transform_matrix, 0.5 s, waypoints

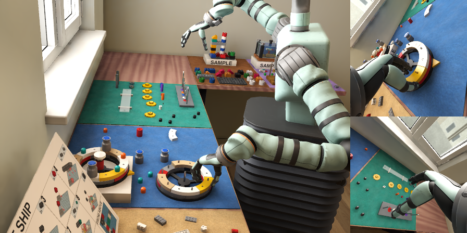R 447 -107 1056, 0 0 -100, 100 0 0, 81, tips 13 -10 103, 18 89 104, 3 90 105. L 259 448 793, 1 0 -100, -97 25 -1, 33, tips 13 -17 104, 18 -62 105, 3 -62 105. Base. Camera 162 1348 1428, 21 -88 -43, -96 -26 8
right matrix: -0.001 1.000 -0.002 0.447 1.000 0.001 -0.002 -0.107 -0.002 -0.002 -1.000 1.056; gripper: 0.081; thumb: 0.013 -0.010 0.103; index: 0.018 0.089 0.104; middle: 0.003 0.090 0.105
left matrix: -0.245 -0.969 0.012 0.259 -0.969 0.245 0.004 0.448 -0.007 -0.010 -1.000 0.793; gripper: 0.033; thumb: 0.013 -0.017 0.104; index: 0.018 -0.062 0.105; middle: 0.003 -0.062 0.105
base: 0.000 0.000 0.000

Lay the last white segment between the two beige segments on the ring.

right matrix: 0.000 1.000 -0.001 0.447 1.000 0.000 -0.001 -0.107 -0.001 -0.001 -1.000 1.056
left matrix: -0.132 -0.991 0.012 0.328 -0.991 0.132 0.003 0.394 -0.005 -0.011 -1.000 0.823; gripper: 0.035; thumb: 0.013 -0.015 0.104; index: 0.018 -0.063 0.105; middle: 0.003 -0.063 0.105
base: 0.000 0.000 -0.001
